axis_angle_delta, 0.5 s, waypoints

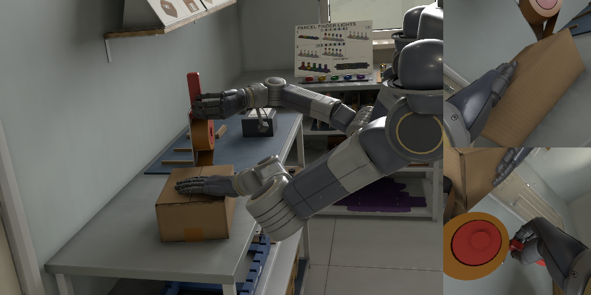R 676 -343 267, 99 11 0, -11 99 -2, 16, tips 11 28 124, 20 58 124, 6 60 125, -12 60 120, -28 60 109. L 599 -164 51, 45 -11 -89, -87 19 -46, 30, tips 56 -104 74, 26 -144 96, 4 -154 102, -18 -145 97, -40 -123 85. Base. Camera 105 1021 668, 33 -88 -33, -94 -31 -11

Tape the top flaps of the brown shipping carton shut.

right position: 0.0 0.6 0.2; rotation: 0.94 -0.01 -0.35 13.2; gripper: 0.1; thumb: 0.3 4.1 -1.9; index: 0.0 -1.4 -0.6; middle: -0.2 -0.7 -0.2; ring: 0.1 -0.6 -0.2; little: 0.0 -0.3 -0.1
left position: -0.2 0.2 -1.1; rotation: 0.70 0.72 -0.03 1.3; gripper: 2.8; thumb: 0.3 0.2 0.1; index: 0.1 0.2 0.3; middle: 0.1 0.4 0.4; ring: 0.1 0.3 0.3; little: 0.0 0.0 0.0
base: 0.0 0.0 0.0
